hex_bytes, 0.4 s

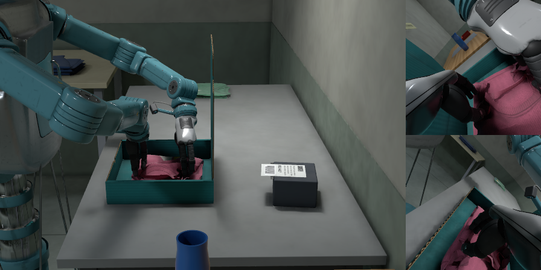R -185 631 1432, -1 100 -4, 9 4 100, 35, tips 15 22 124, 21 72 125, 4 72 125. L -54 628 1431, 1 100 -7, -19 7 98, 35, tips 14 -22 125, 21 -72 125, 4 -72 125. Base. Camera 681, 0 35 94, 100 1 0

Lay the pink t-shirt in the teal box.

8008098DD800800800A1280080080080080080080080080080580F8CD800800800A32800800800800800800800800800800800800
